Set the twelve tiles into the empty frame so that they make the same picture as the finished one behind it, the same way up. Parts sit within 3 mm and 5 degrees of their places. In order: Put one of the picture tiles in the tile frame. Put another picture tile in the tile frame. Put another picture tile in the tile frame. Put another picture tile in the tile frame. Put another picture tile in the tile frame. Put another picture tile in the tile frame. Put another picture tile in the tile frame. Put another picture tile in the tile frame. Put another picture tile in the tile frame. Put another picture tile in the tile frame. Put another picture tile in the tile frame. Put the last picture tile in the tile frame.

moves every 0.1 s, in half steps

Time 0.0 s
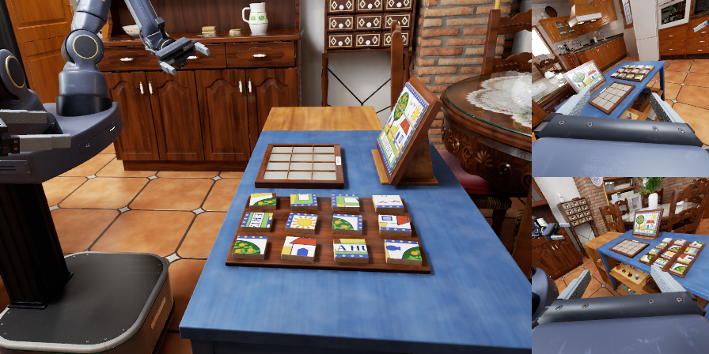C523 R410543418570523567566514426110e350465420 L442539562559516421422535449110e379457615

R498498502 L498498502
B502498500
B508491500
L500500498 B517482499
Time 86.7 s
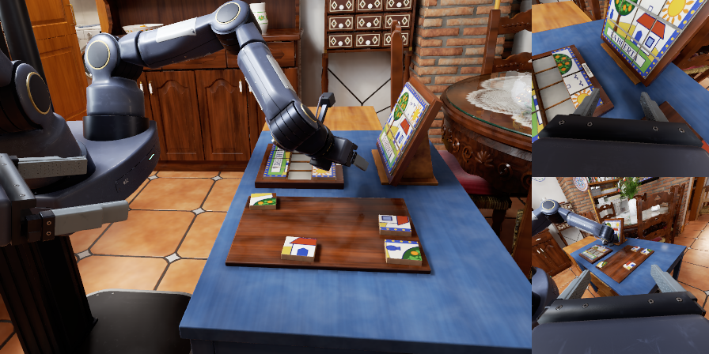C523 R452543358571523566565514425110e392465361 L544585467558557558570500429074e482512495

L521500434500538498500
L521498434500538500500
L523496434498540500500
L523498434498540500500
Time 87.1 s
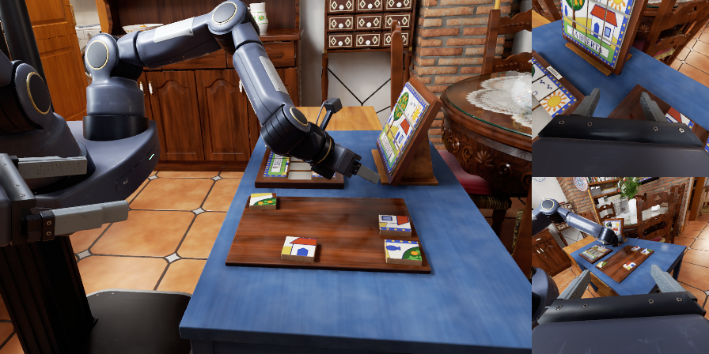C523 R452543358571523566565514425110e392465361 L549585452572557539547500412074e481511492

L521498436500538500500
L521498434500538500500
L521498434498540500500
L519500434498538500500
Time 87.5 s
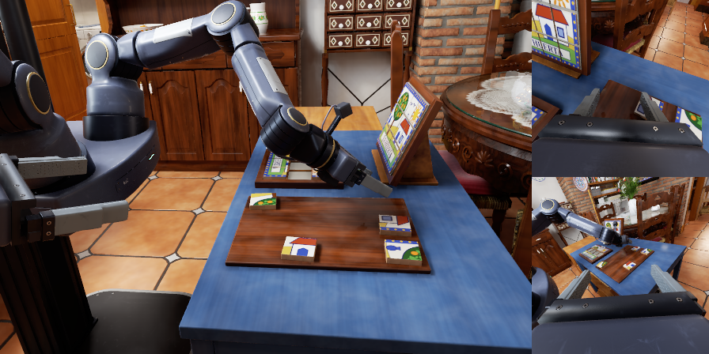C523 R452543358571523566565514425110e392465361 L553585437580557517520500402074e481512490

L521504434500540500500
L519510438500540500500
L516516447498538500500
L512516461498532498500
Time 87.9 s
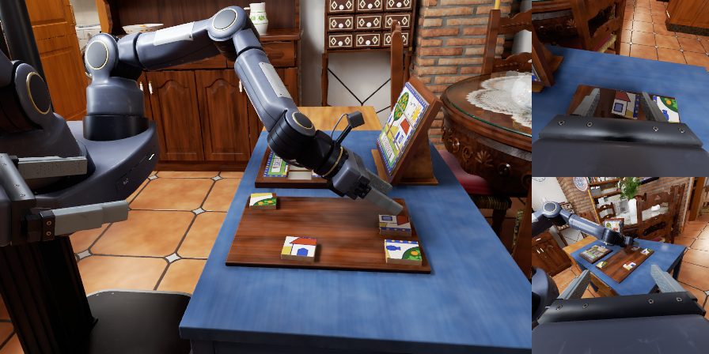C523 R452543358571523566565514425110e392465361 L557588424582557494493500400074e481514490

L507516475500526498500
L503512488500516500500
L500506496
L500502500498502500500
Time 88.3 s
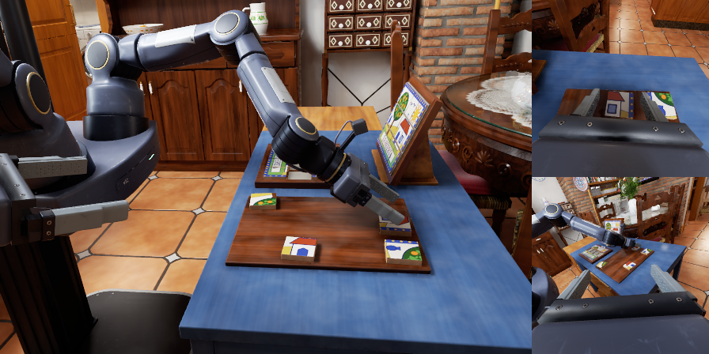C523 R452543358571523566565514425110e392465361 L558590421581557486483500401074e482516491

hold
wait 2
L498498502
L498500502
L498516502500502500500
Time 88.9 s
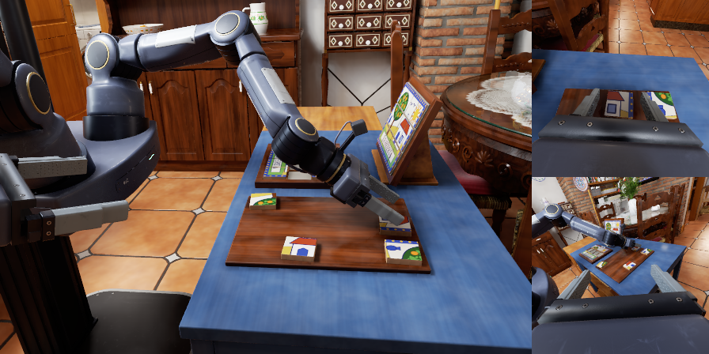C523 R452543358571523566565514425110e392465361 L558591421581557486483500402074e482517491

L498532500500504500500
L500528502
L500514502
hold
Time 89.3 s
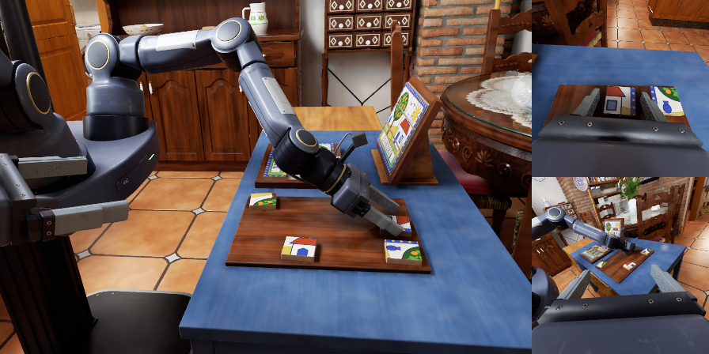C523 R452543358571523566565514425110e392465361 L558596421581557484481500402074e482520490

hold
L498498502500500500472
hold
hold
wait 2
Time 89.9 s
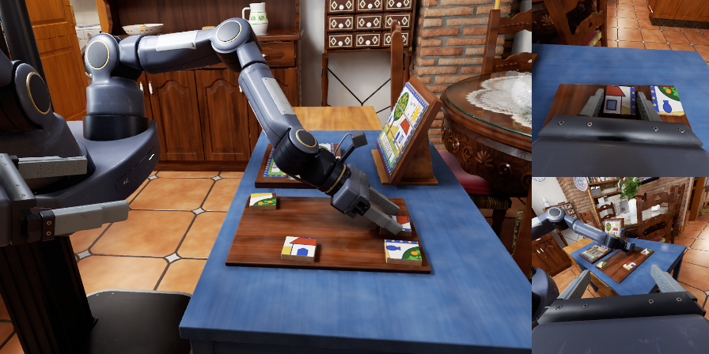C523 R452543358571523566565514425110e392465361 L558596421581557484481500402055e482520490

hold
L498494502
L498478502
L498460504500498500500
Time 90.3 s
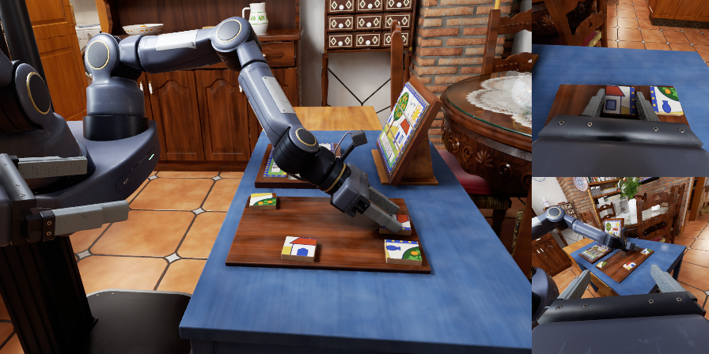C523 R452543358571523566565514425110e392465361 L558595421581557484481500402055e482519491

L488454519
L474458536500498500500
L462470556500498500500
L452480571500496500500
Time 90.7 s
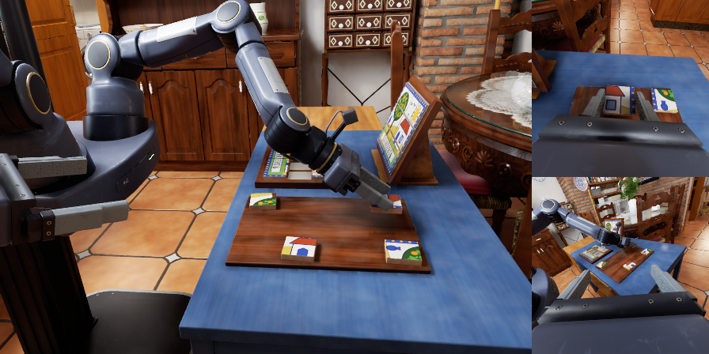C523 R452543358571523566565514425110e392465361 L554586428581557485482500402055e482510498

L447488585
L443494589500498500500
L438496592500498500500
L438498592500496500500
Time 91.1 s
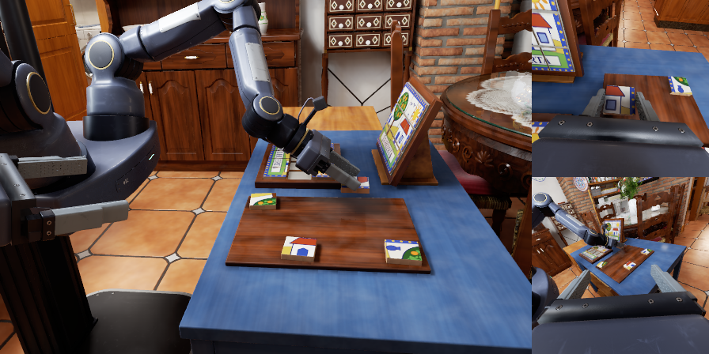C523 R452543358571523566565514425110e392465361 L542585446581557487484500401055e482500513

L440500594
L440502594500496500500
L438504592
L438508590
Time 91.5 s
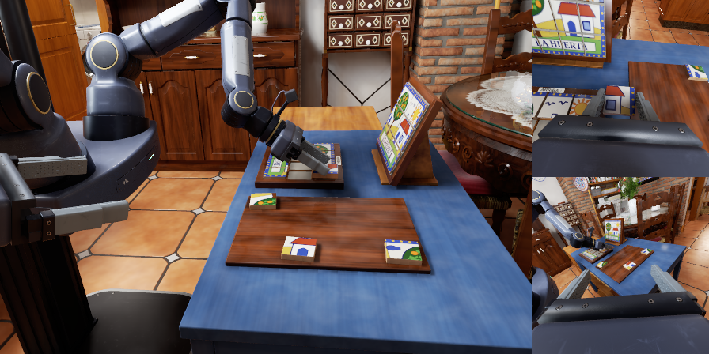C523 R452543358571523566565514425110e392465361 L529585466581557489486500401055e479495527

L445514581500496500500
L452518571
L464520555
L476518540500498500500
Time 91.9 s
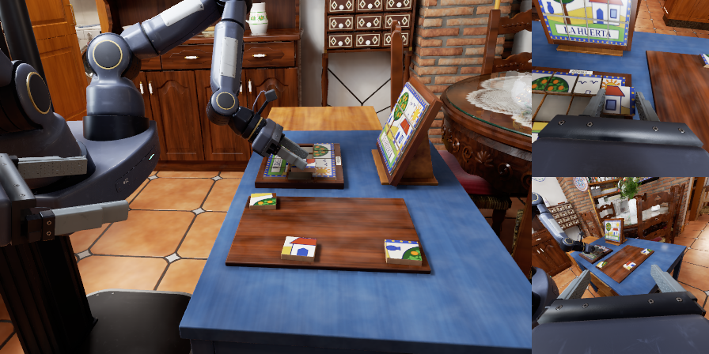C523 R452543358571523566565514425110e392465361 L519588481582557490488500401055e477495537

L486514523
L493510509
hold
hold
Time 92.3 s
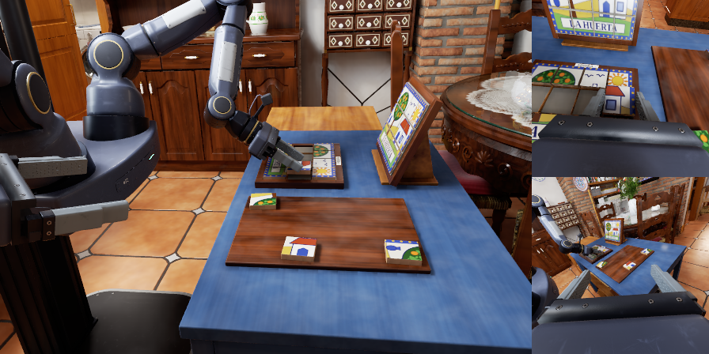C523 R452543358571523566565514425110e392465361 L517591484581557491489500401055e478497539

hold
L498508502
L498518502
L500520502
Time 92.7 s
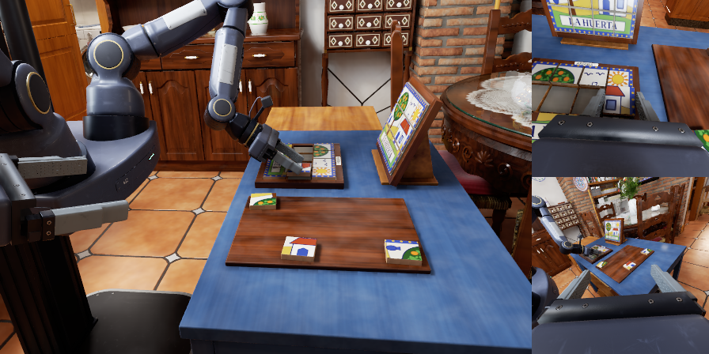C523 R452543358571523566565514425110e392465361 L517593484581557491489500401055e479499538

L500514502
L498508502
L498504502500500500510
L500502502500500500507
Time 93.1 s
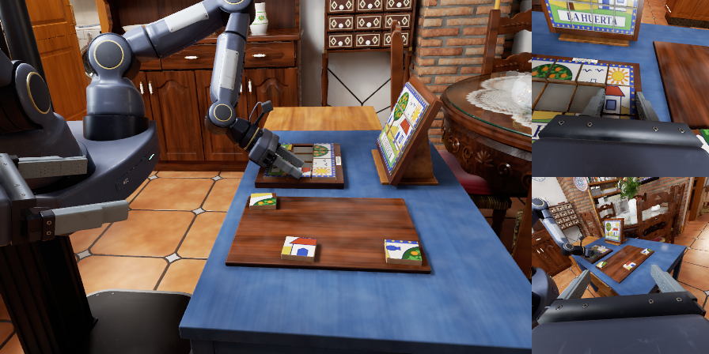C523 R452543358571523566565514425110e392465361 L517595484581557491489500401055e480502538

hold
hold
hold
hold
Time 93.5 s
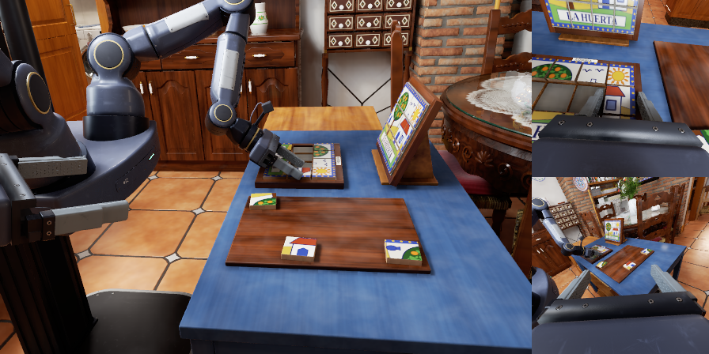C523 R452543358571523566565514425110e392465361 L517596484581557491489500401062e480502538

hold
hold
L498480500
L500462498500500500512
L506454485
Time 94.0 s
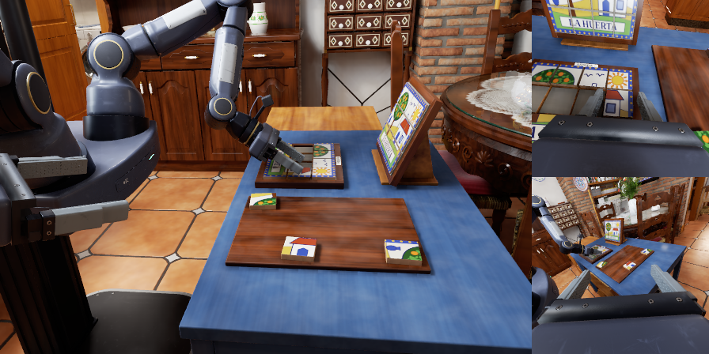C523 R452543358571523566565514425110e392465361 L517592483581557491489500401062e478498538

L514462465
L526472444500502500500
L534480429
L537488419500502500500
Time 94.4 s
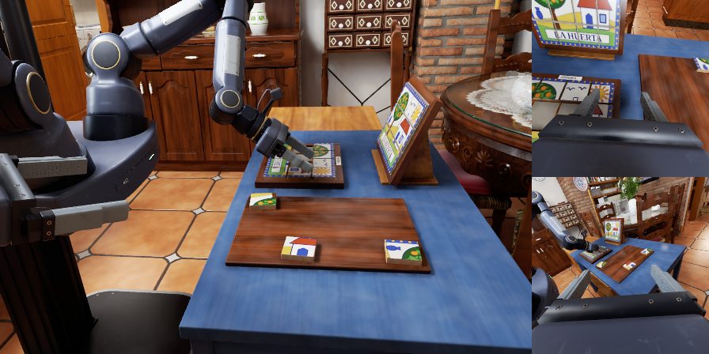C523 R452543358571523566565514425110e392465361 L524585470581557490488500401074e478495531

L540492410
L540496408500504500500
L540496410
L539498412
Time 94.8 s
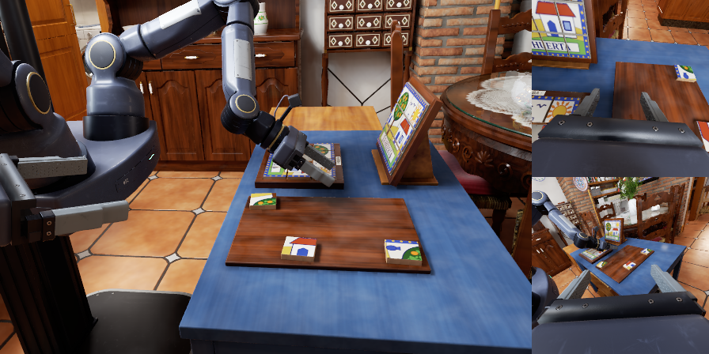C523 R452543358571523566565514425110e392465361 L533585450581558489486501401074e481498517

L541498412498502498500
L542498410
L542498410500504500500
L540498410500504500500
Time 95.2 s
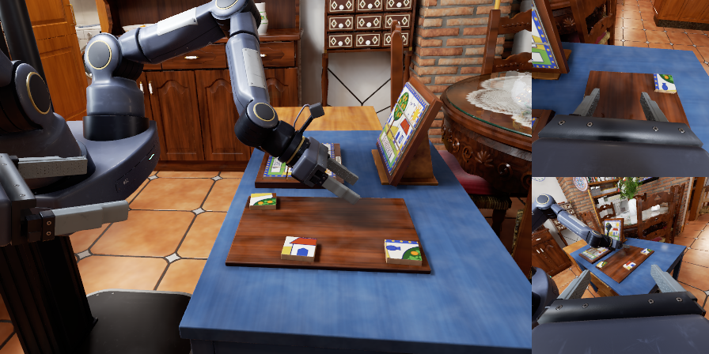C523 R452543358571523566565514425110e392465361 L542585430581558487484500401074e482505502

L542498410
L539500412498502500500
L539502412
L537508419500504498500
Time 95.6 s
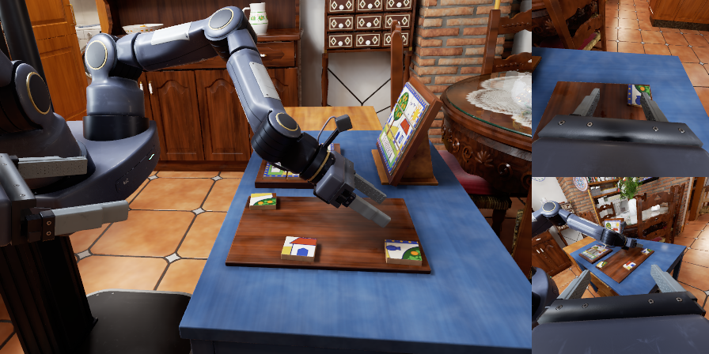C523 R452543358571523566565514425110e392465361 L549586413580558487484500401074e480514486

L534514429
L525516448
L515514469
L508510485498502500500
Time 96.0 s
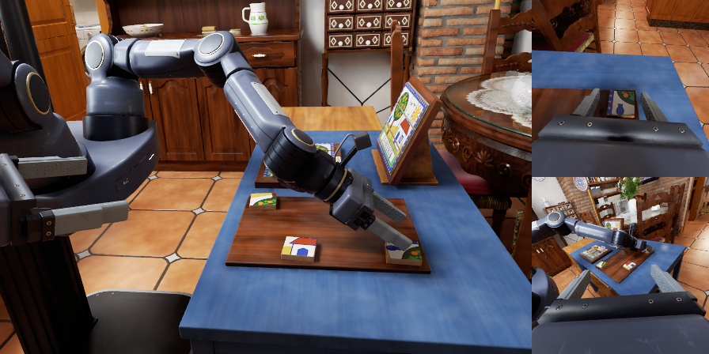C523 R452543358571523566565514425110e392465361 L555590400581557485482500402074e475525474

L503506494
hold
L500500500
L500498502
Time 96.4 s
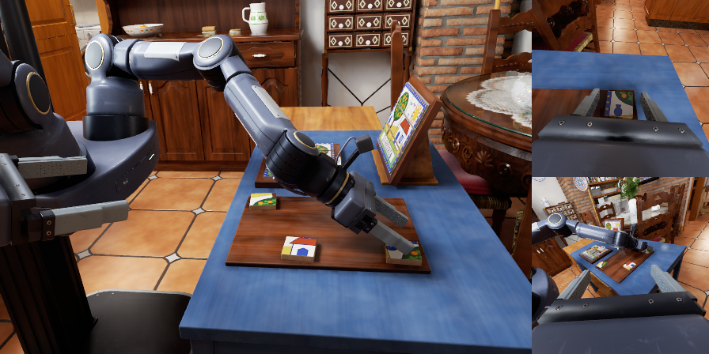C523 R452543358571523566565514425110e392465361 L556590399580557485481500402074e474527473

hold
hold
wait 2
L500516502
L500532502
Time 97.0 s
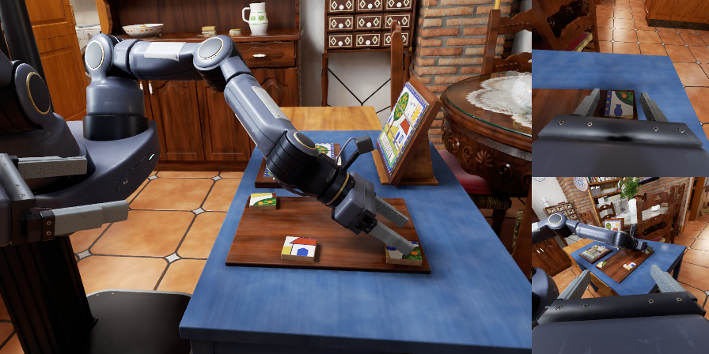C523 R452543358571523566565514425110e392465361 L556592399580557485481500402074e474528473

L498530502
L498512502
hold
L498500502
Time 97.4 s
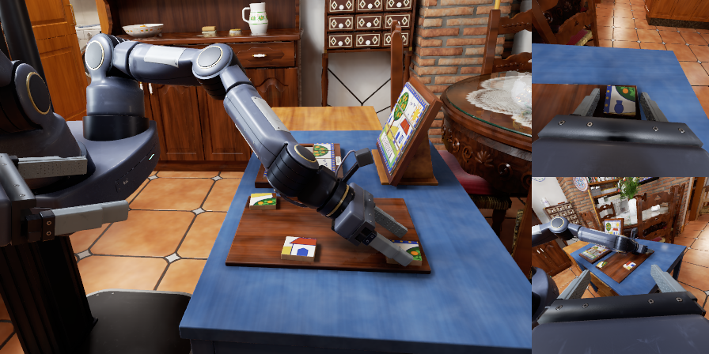C523 R452543358571523566565514425110e392465361 L556596399580557485481500402074e474531472

L498498502500500500472
L498498502
hold
hold
hold
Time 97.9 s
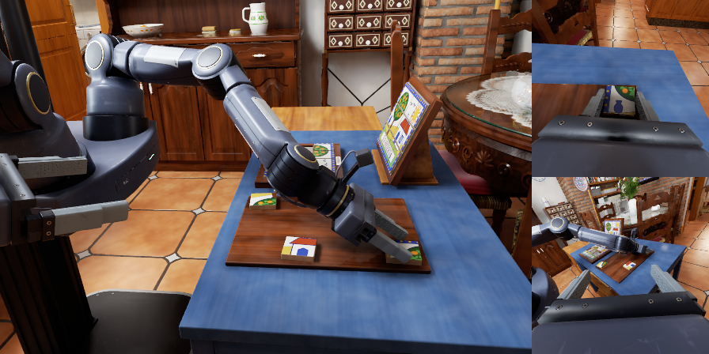C523 R452543358571523566565514425110e392465361 L556596399580557485481500402055e474531472

hold
L498494502
L498478502
L497460506
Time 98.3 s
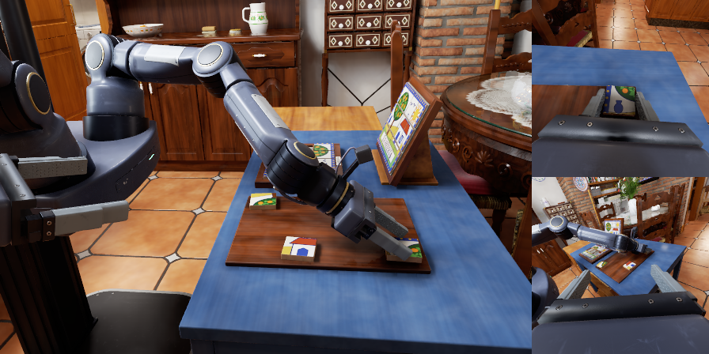C523 R452543358571523566565514425110e392465361 L556594399580557485481500402055e474530472

L494454521500498500500
L489458543
L483468567500498500500
L477478586
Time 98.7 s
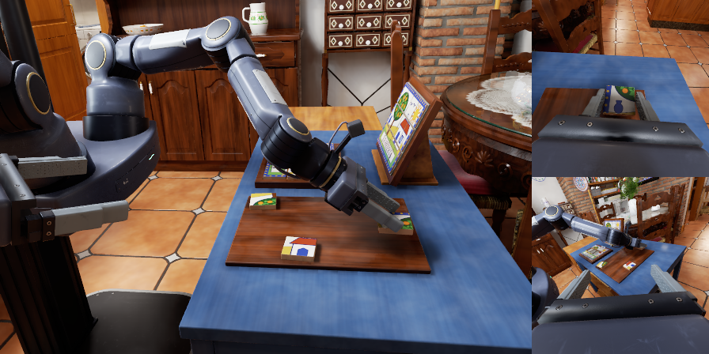C523 R452543358571523566565514425110e392465361 L553586410581557486482500402055e478519481

L472488598500498500500
L471494606
L471496608500498500500
L471498608
